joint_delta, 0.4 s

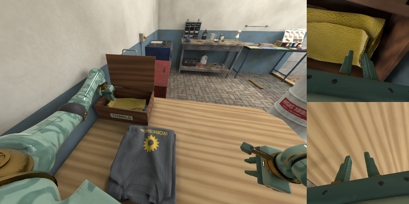R joints 52 58 -56 131 89 -110 8, 420 -245 946, 32 2 -95, 95 0 32, 30. L joints 58 40 -4 44 71 -112 -153, 560 565 916, 18 -5 -98, -24 97 -9, 22. Torso joints 344. Base. Head 24 40. Camera 142 35 1390, 70 31 -64, 41 -91 0

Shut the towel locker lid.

L506501499498501495501526 B500500500 E500500
